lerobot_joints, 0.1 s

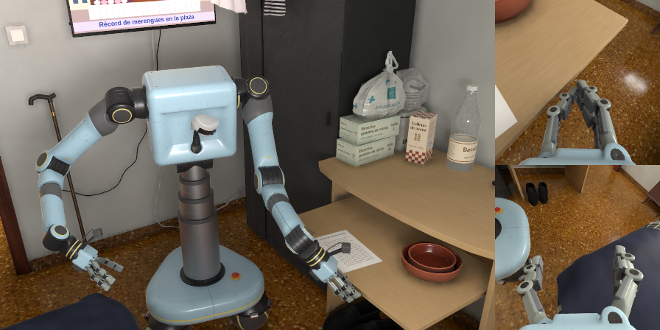R joints -17 50 97 108 -52 71, 358 -330 -29, 35 72 -59, 93 -25 25, 104. L joints 45 -4 52 -45 -64 -113, 699 332 -13, 43 57 -70, 80 -60 1, 0. Torso joints 255. Camera 1650 -243 876, -88 25 -40, 28 96 -3
{"right_j1.pos": -17.4, "right_j2.pos": 50.0, "right_j3.pos": 97.4, "right_j4.pos": 107.5, "right_j5.pos": -51.8, "right_j6.pos": 71.2, "right_grip.pos": 100, "left_j1.pos": 44.7, "left_j2.pos": -4.2, "left_j3.pos": 51.5, "left_j4.pos": -44.7, "left_j5.pos": -63.8, "left_j6.pos": -112.9, "left_grip.pos": 0, "t1.pos": 254.8}

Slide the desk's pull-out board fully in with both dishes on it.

{"right_j1.pos": -17.4, "right_j2.pos": 50.0, "right_j3.pos": 97.5, "right_j4.pos": 107.6, "right_j5.pos": -51.8, "right_j6.pos": 71.2, "right_grip.pos": 100, "left_j1.pos": 44.2, "left_j2.pos": -3.3, "left_j3.pos": 52.5, "left_j4.pos": -43.7, "left_j5.pos": -63.7, "left_j6.pos": -113.7, "left_grip.pos": 0, "t1.pos": 254.8}
